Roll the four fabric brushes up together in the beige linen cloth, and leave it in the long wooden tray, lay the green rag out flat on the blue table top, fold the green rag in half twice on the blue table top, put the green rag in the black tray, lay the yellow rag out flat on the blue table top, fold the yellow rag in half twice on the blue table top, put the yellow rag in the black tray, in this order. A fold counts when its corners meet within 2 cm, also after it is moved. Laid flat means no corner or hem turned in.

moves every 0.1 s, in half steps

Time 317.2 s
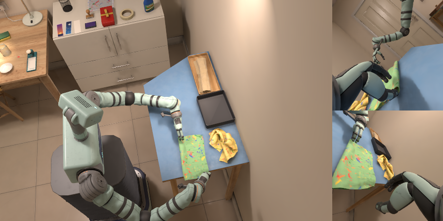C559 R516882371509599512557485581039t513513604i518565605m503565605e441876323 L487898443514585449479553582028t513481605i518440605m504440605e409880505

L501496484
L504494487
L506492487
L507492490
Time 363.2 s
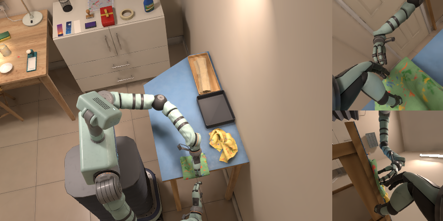C559 R512904368538560570487428568050t512508604i518571605m503571605e429894313 L507900394500600500478500598058t513496604i518426605m503426605e460851475

L497482501
L497466501
L496456507
L493452515498500499500
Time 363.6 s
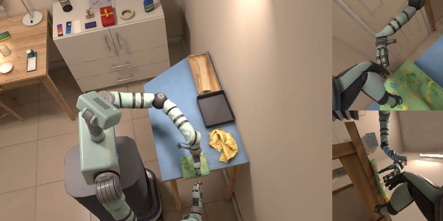C559 R512904368538560570487428568050t512508604i518571605m503571605e429894313 L507896394500600500478500598058t513496604i518426605m503426605e461848476

L488454532494500500500e498478541
L481458547492500500500
L478464556490500497500
L478470558490500499500
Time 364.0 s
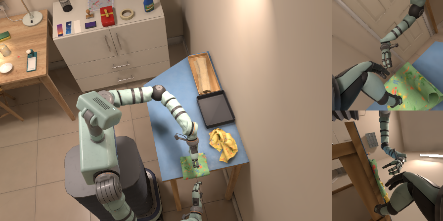C559 R512904368538560570487428568050t512508604i518571605m503571605e429894313 L504886403502600494478506597058t513496604i518426605m503426605e459844489

L478476556490498499500
L477480554488498498500
L478484552488496498500
L477488547488496498500
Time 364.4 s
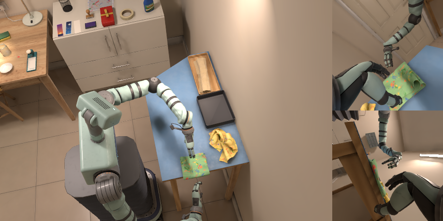C559 R512904368538560570487428568050t512508604i518571605m503571605e429894313 L500882415504599486476515596058t513496604i518426605m503426605e452846503

L481492540490496499500
L486496531492496500500
L491498516496498499500
hold
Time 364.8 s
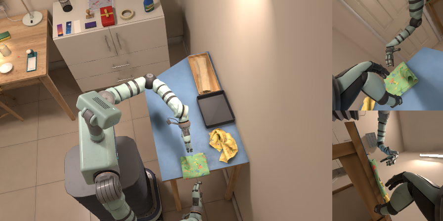C559 R511904368538560570487428568050t512508604i518571605m503571605e429894313 L497881421506598480474521594058t513496604i518426605m503426605e446847510

hold
hold
L497498501
R496496505 L498498506
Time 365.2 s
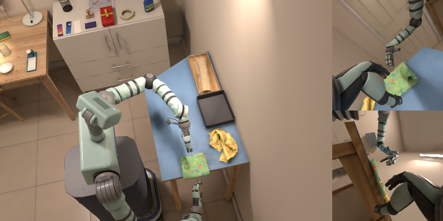C559 R512904368538560570487428568050t512508604i518571605m503571605e429894313 L497881421506598480474521594058t513496604i518426605m503426605e446847510

R494496513 L499496510
R494496519 L497494516498498499500
R492496525 L497494522498496499500
R490496531 L498496527
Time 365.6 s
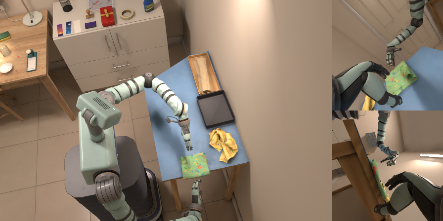C559 R511904371538560570487428568050t512508604i518571605m503571605e428895315 L497881424506598479473521594058t513496604i518426605m503426605e445847513

R490494532 L498496527498498499500
R492494533 L498494527
R492494533 L500494527500496500500
R490494532 L500494527500496500500
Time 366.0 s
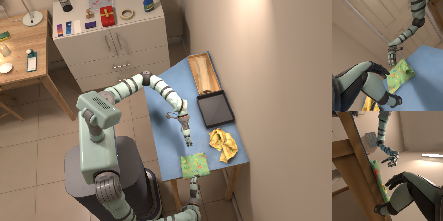C559 R509903379538560570487428568050t512508604i518571605m503571605e427897318 L497880430507597479471522593058t513496604i518426605m503426605e441847516

R490494532 L498494527
R492492533 L498494527498498499500
R492494533 L500494527498496499500
R492494533 L500494527
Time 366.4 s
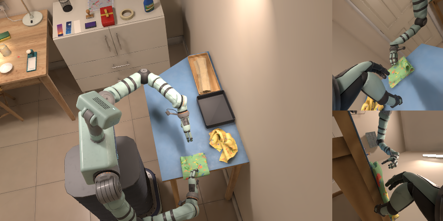C559 R507903386538560570487428568050t512508604i518571605m503571605e427898321 L497879436507597478469523592058t513496604i518426605m503426605e438847520

R493492529 L498496527500498500500
R495486524 L499496525498496499500
R496480513 L499494523
R496476505 L498494518
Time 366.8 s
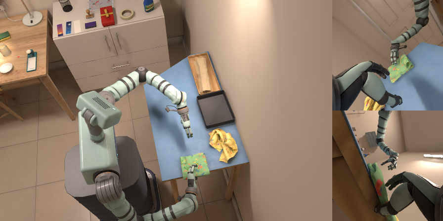C559 R506900391538560570487428568050t512508604i518571605m503571605e427899323 L498879442508597477467524591058t513496604i518426605m503426605e435846523

R498478499 L498496514500498500500
R498482499 L499496510
hold
hold
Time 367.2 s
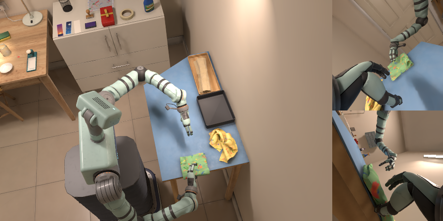C559 R506897392538560570487428568050t512508604i518571605m503571605e428898322 L498879444508597477466524591058t513496604i518426605m503426605e433846524

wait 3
R499498497 L497496497
hold
hold
L498498499
hold
R498496499502500501500t500504500i500497500m500497500
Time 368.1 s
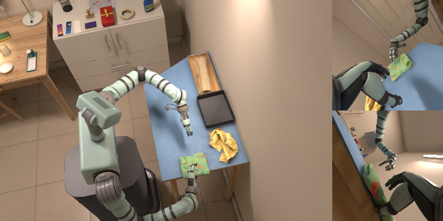C559 R506897391538560570487428568050t512508604i518571605m503571605e428898322 L498879444508597477466524591058t513496604i518426605m503426605e433846524

R498496493512500502500t500509500i500491500m500492500
R499498489524500503500t500503500i500498500m501500500
R501498490528500505500t501507500i499496500m500499500
R501498490528500505500t500503500i500497500m500496500
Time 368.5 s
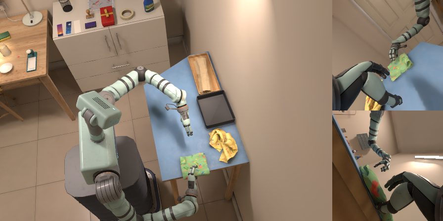C559 R507897390536550579489419557041t512513604i518566605m504568605e426900325 L498879444508597477466524591058t513496604i518426605m503426605e433846524

R499498491528500505500t500504500i500495500m500495500
R499500489528500505500t500503500i500495500m500495500
R501502490528500505500t500499500i500499500m500500501
R500500492527500506500t500505500i500497500m500498500
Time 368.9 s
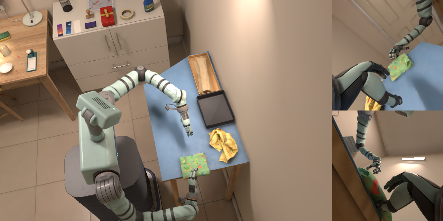C559 R507897388535533588493408538032t513517604i518561605m503563605e425902330 L498879444508597477466524591058t513496604i518426605m503426605e433846524

R500500494525500506500t500501500i500499500m500498500
R500500494526500504500t500503500i500498500
R500498494528500505500t501508498i500494499m500496499
R499498496528500505500t499500500i500501500m500498500
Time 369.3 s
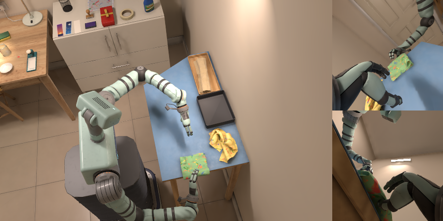C559 R507897387534518592496402521028t513519604i518559605m503561605e425903334 L498879444508597477466524591058t513496604i518426605m503426605e433846524

R499498496528500505500t500499500i500501500m500499500
R499498496526500504500e505504537
R499498497516500503500
hold
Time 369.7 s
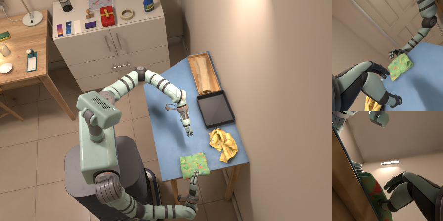C559 R507897386533501594499400501027t513520604i518559605m503559605e426903341 L498879444508597477466524591058t513496604i518426605m503426605e433846524

Rt500499500
hold
Rt500502500i500498500m500497500
Rt500504500i500496500m500495500
R498498499
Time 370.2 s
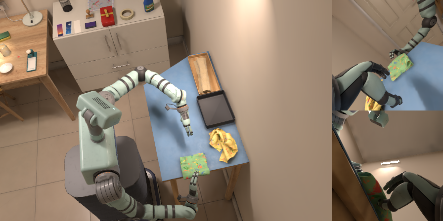C559 R508897386533500594500400500023t513521604i518557605m504556605e426903341 L498879444508597477466524591058t513496604i518426605m503426605e433846524

Rt500504500i500496500m500495500
Rt500504500i500496500m500495500
Ri500496500m500495500
Rt500504500i500496500m500495500
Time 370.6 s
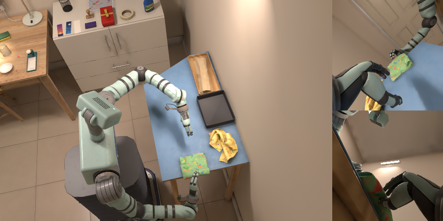C559 R508897386533500594500400500014t513525604i518552605m504550605e426903341 L498879444508597477466524591058t513496604i518426605m503426605e433846524

Rt500504500i500496500m500495500
Rt500504500i500496500m500495500
Rt500504500i500495500m500495500
Rt500504500i500495500m500495500
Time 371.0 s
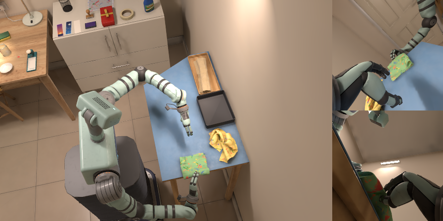C559 R508897386533500594500400500005t513529604i518548605m504545605e426903341 L498879444508597477466524591058t513496604i518426605m503426605e433846524

Rt499504500i500495500m500495500
Rt499505500i500495500m500494500
Ri500494499
Rt500507499i500493498
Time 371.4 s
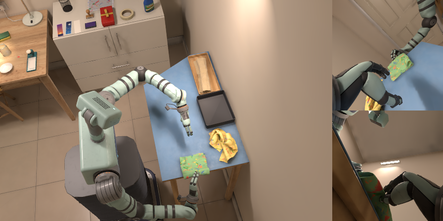C559 R508897386533500594500400500001t513529606i518544606m503541607e426903341 L498879444508597477466524591058t513496604i518426605m503426605e433846524

Rt500507498i499495498m500497498
Rt501512496i499493497m500495497
Rt501515495i498491497m501494497
R498498499m501494497
hold
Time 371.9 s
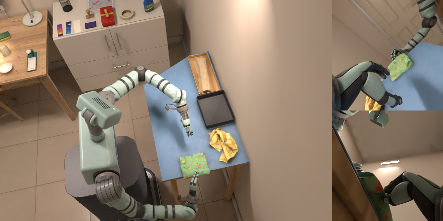C559 R507897386533500594500400500000t512529606i517543606m503541606e426903341 L498879444508597477466524591058t513496604i518426605m503426605e433846524

R498500499
R498502499
Re503498509
R498500499
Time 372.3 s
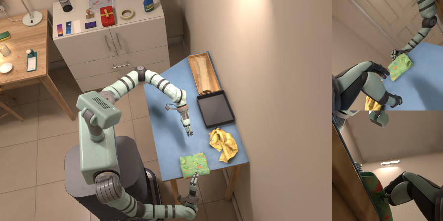C559 R508897386533500594500400500000t512529606i517543606m503541606e426903342 L498879444508597477466524591058t513496604i518426605m503426605e433846524

hold
hold
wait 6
R498488499498500499500 L496496505
R497478501494500498500 L495494511498498499500
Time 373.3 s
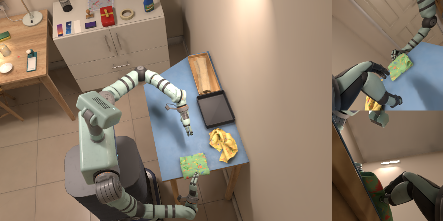C559 R508897386533501594499400501000t512529606i517543606m503541606e426903342 L498879445508597477466524591058t513496604i518426605m503426605e433846524

R497472503490500499500 L493492517498496499500
R497466503488500498500 L492492520498496499500
R498462506487500496500 L491492522498496499500
R500462508487500496500 L491492522498494499500
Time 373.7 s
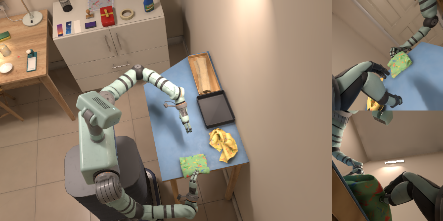C559 R507891387533509594498401510000t512529606i517543606m503541606e424903339 L496877449509597476463526589058t513496604i518426605m503426605e429845527

R499462510486500498500 L492490525499494497500
R496462511488500498500 L492490525499496497500
R496462513489500496500 L491490522498496499500
R497464516489500496500 L491492522498494499500
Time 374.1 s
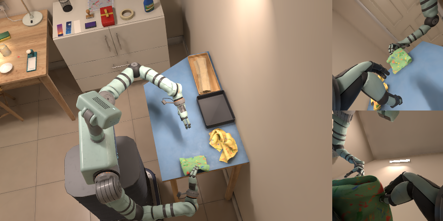C559 R507884389533517593496402519000t512529606i517543606m503541606e424903337 L495876454512596475461528588058t513496604i518426605m503426605e424844530

R499466516488502498500 L490492524498494499500
R498466518488500498500 L492490525496496499500
R498466520490500497500 L493492523496496499500
R498468520490500497500 L493492523498494499500
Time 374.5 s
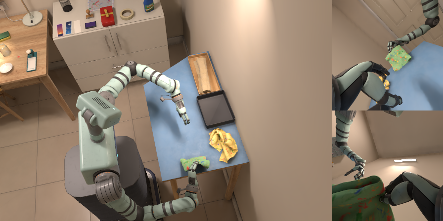C559 R507877393534525591495404528000t512529606i517543606m503541606e427902336 L494875459513595473457530585058t513496604i518426605m503426605e419843533

R500468521490500499500 L491492522498494499500
R500470521492500498500 L491490522499496497500
R502470521494500498500 L491490522499496497500
R501470523494500498500 L490492524498494499500
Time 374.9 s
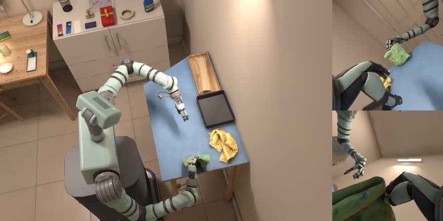C559 R508870399534531589493407535000t512529606i517543606m503541606e430901335 L492873465516595472454532583058t513496604i518426605m503426605e414842535

R503472524492500498500 L490492524498494499500
R503472524494500498500 L491490522498496499500
R503476524496500501500 L492490518498496499500
R502478521496500499500 L494492519498496499500
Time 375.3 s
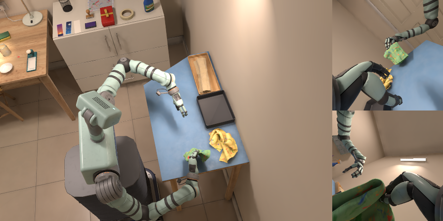C559 R509865405535535587493409540000t512529606i517543606m503541606e435899335 L490872471517594471451533580058t513496604i518426605m503426605e409840537

R501482517496500499500 L493494515
R501486511 L495494509501498498500
R501492504 L497496503
hold
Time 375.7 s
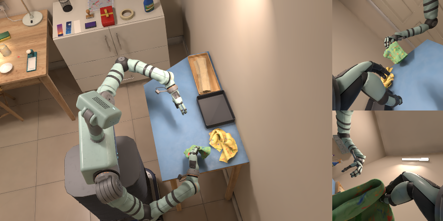C559 R509863408535537586492409541000t512529606i517543606m503541606e438898336 L490871473518594471450534579058t513496604i518426605m503426605e407839538

hold
hold
hold
hold
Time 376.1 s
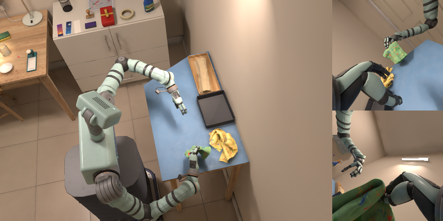C559 R509863408535536586492409541000t512529606i517543606m503541606e438899336 L490871473518594471450534580058t513496604i518426605m503426605e407839538

L498496499
hold
hold
hold
